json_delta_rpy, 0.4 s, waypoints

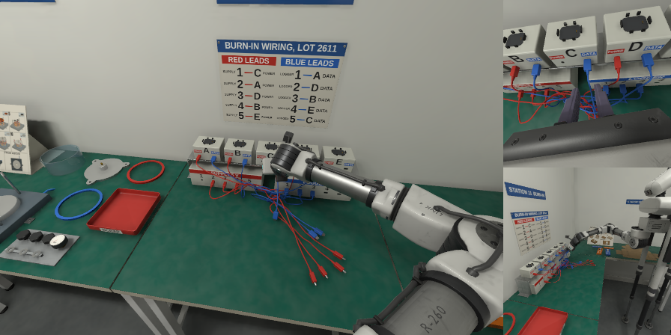R 852 -4 171, 69 7 -72, 13 -99 2, 26. Base. Head 7 39. Camera 255 11 656, 77 10 -62, 13 -99 0

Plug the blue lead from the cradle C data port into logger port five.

{"arm": {"position": {"x": -36.3, "y": -0.3, "z": -3.4}, "rotation": {"roll": -1.7, "pitch": 15.7, "yaw": 31.0}}, "base": {"forward": 0.2, "left": 0.0, "turn_left": 0.0}}
